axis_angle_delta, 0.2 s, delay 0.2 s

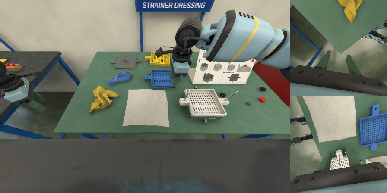R 487 -137 233, 0 0 -100, 100 1 0, 45. L 387 489 179, -5 -3 -100, -81 -59 5, 50. Base. Head 0 54. Camera 149 0 572, 58 0 -81, 0 -100 0

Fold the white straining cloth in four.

right position: 0.0 0.0 0.1; rotation: 0.35 -0.93 -0.06 0.1
left position: 2.0 -2.2 0.2; rotation: 0.25 -0.77 -0.58 2.5
head: -0.1 0.0
